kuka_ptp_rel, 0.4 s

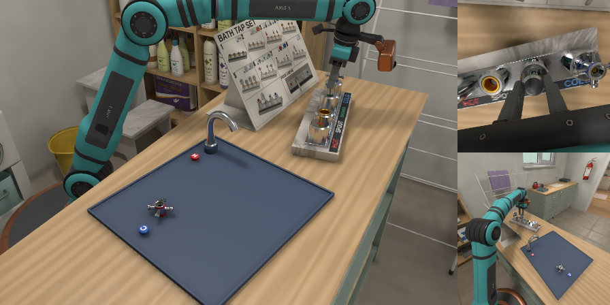R joints -2 22 70 3 96 20, 844 32 126, -14 5 -99, 32 95 0, 30. Base. Camera 567 -1078 652, -2 82 -58, 100 2 -1

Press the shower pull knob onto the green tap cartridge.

PTP_REL {A1 0.00, A2 0.04, A3 1.09, A4 0.00, A5 -1.10, A6 -0.06}
GRIP(21.0)
